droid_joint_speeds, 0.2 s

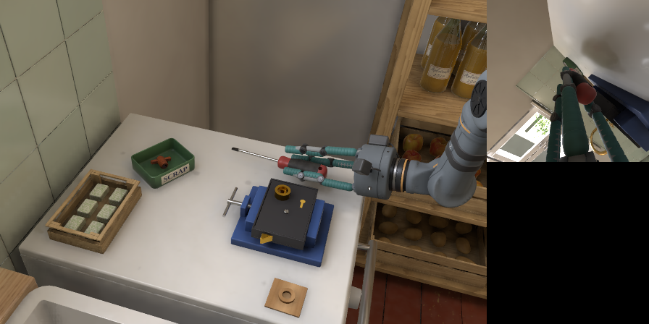R joints 67 10 86 84 83 88 -107, 486 -541 62, 97 -14 -22, -22 2 -98, 36. Torso joints 839. Camera 395 221 714, 19 -73 -66, -96 -28 4

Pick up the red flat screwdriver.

[0.03, 0.04, -0.45, 0.26, -0.26, -0.36, -0.27, 0.88, 0.000]
